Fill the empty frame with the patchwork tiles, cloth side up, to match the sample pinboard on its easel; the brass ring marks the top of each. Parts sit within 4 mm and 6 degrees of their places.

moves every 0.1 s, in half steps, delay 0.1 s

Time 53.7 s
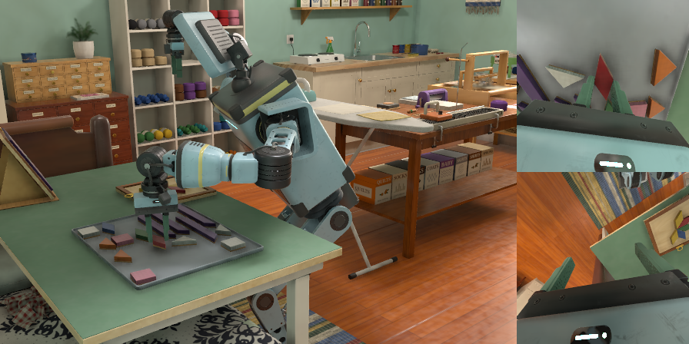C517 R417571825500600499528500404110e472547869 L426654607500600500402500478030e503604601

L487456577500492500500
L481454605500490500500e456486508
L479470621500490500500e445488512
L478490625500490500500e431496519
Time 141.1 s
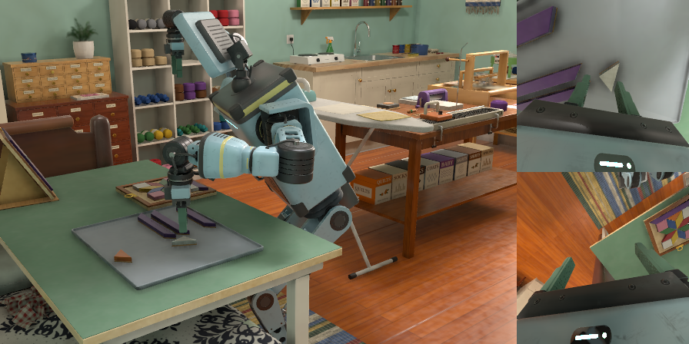C517 R417570825500600499528499404110e472547869 L442651617500600500508500400046e518600600

hold
L500500500
hold
L500504500
L500516500
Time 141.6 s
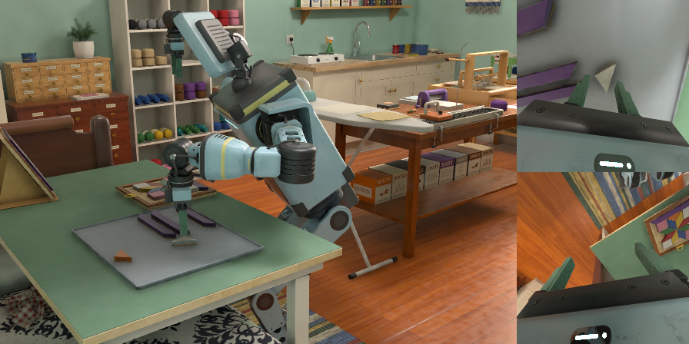C517 R417571826500600499528499404110e472547869 L443652614500600500514500401046e518600600

L500528500
L500530500
L500526500
hold
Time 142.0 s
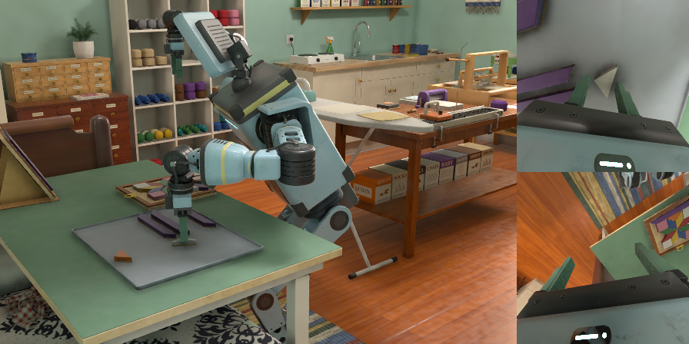C517 R417571825500600499528500404110e472547869 L443657614500600500514500401046e518601600

L500504500
hold
hold
L500500500500500500483
hold
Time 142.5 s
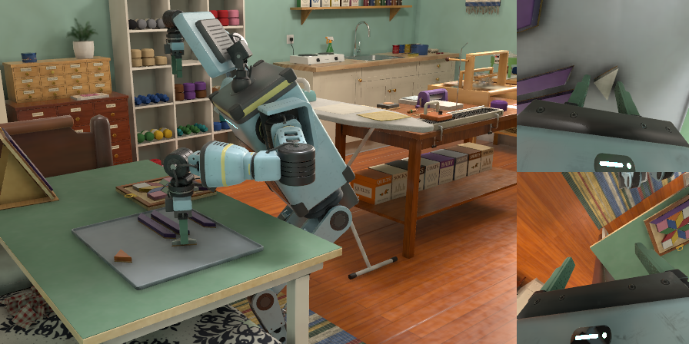C517 R417571826500600499528500404110e472547869 L443659614500600500514500401046e519602600

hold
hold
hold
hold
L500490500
